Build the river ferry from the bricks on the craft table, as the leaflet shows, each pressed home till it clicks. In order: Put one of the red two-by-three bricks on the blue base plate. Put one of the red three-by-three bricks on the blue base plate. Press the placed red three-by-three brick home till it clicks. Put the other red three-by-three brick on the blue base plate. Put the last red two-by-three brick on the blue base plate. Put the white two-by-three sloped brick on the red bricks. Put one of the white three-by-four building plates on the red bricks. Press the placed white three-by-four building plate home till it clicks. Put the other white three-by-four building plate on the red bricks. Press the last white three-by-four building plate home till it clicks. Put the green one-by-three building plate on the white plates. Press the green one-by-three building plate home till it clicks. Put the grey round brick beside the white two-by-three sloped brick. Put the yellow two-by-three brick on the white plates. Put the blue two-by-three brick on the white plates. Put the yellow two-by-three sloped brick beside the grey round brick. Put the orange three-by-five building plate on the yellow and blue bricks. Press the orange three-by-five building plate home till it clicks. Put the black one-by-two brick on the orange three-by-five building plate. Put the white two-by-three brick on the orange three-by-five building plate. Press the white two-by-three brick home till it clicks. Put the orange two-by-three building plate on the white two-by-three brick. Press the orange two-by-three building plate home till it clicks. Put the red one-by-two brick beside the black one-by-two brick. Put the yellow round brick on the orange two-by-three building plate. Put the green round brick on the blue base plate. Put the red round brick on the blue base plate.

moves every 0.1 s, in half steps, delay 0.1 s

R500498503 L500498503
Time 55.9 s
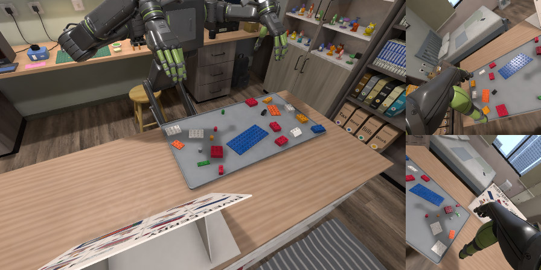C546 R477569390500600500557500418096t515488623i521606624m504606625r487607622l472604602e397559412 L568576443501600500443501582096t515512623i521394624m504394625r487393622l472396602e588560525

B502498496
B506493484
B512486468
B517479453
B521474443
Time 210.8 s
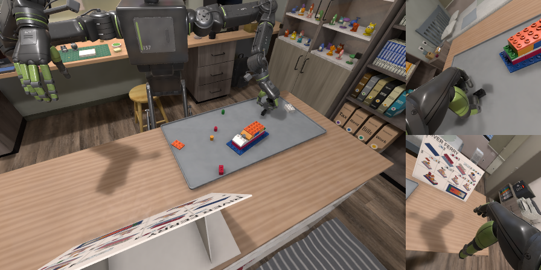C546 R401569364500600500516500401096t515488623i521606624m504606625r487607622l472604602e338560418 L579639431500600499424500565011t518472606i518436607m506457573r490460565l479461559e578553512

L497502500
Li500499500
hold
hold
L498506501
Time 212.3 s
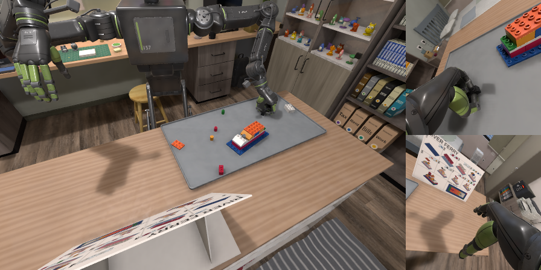C546 R401569364500600500516500401096t515488623i521606624m504606625r487607622l472604602e338560418 L579646431500600499424500565005t518468607i518440608m506457574r490460566l478461560e579557510

Lt500501499i500502499l500500499
Lt500497498i500504497m500500498r500500498l501500498
Lt501493496i501508495m500500497r500500497l501500497
L498496501t501492496m500500497r500500497
L498490501t501491496i502510495m500500497r500500497l501500497
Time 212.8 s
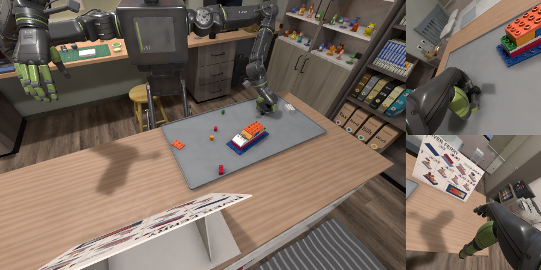C546 R401569364500600500516500401096t515488623i521606624m504606625r487607622l472604602e338560418 L579646431500600499424500565004t518467606i518441608m506456571r490460563l479461557e579556510

L500480500m500500497r500500497
L499466498m500500497r500500497l501500498
L495450494m500500497r500500497l500500498
L489436483500502500500
L482426466499506498500m500500497r500499497l500500498
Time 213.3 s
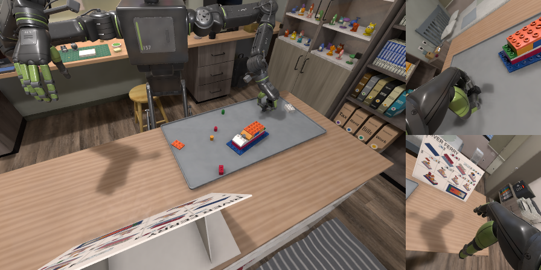C546 R401569364500600500516500401096t515488623i521606624m504606625r487607622l472604602e338560418 L578636429500600499424500565004t518467606i518441608m506456567r490460559l479461554e578553512

L470436445499510498500
L460454425499512498500m500500497l500499498
L457474414499512498500
L455490408499512498500m500499498r499499499l500499499
L455498408499512498500
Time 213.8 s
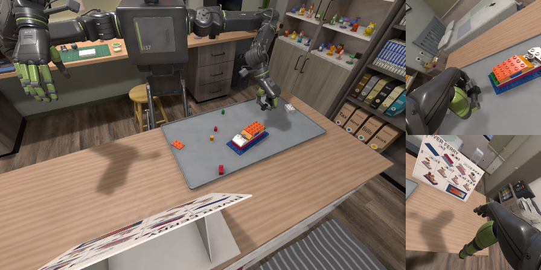C546 R401569364500600500516500401096t515488623i521606624m504606625r487607622l472604602e338560418 L569625409501600498431502573004t518467606i518441608m506456563r490459557l479460552e580566498

L457502414496512498500
L467508440497510500500r500498499l500499499
L482514466499506498500e495518466
L492514486
L498510497
